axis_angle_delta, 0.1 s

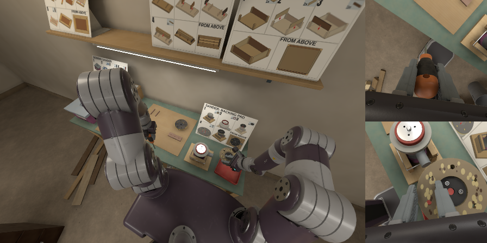R 374 -103 212, 23 53 -82, 94 -32 6, 32. L 251 345 375, 1 0 -100, 41 -91 0, 33. Base. Camera 9 32 979, 55 25 -80, 42 -91 0

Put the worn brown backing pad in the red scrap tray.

right position: 0.3 -3.7 -1.1; rotation: -0.06 0.06 -1.00 6.9; gripper: 2.9
left position: 0.0 0.0 0.0; gripper: 0.0
base: 0.0 0.0 0.0
